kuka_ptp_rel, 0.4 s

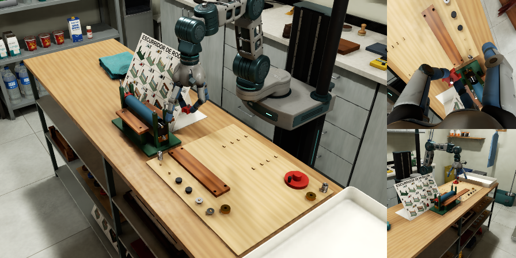R joints -6 -7 7 93 0 77 88, 585 95 223, 5 1 -100, 25 -97 0, 19, tips 0 -19 156, 97 0 156, 0 19 157, -97 0 156. Torso joints 590. Base. Camera 1209 986 875, -48 -67 -56, -81 59 0

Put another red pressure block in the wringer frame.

PTP_REL {A1 6.43, A2 5.32, A3 6.92, A4 -9.93, A5 -1.96, A6 3.35, A7 0.89}
GRIP(3.9)
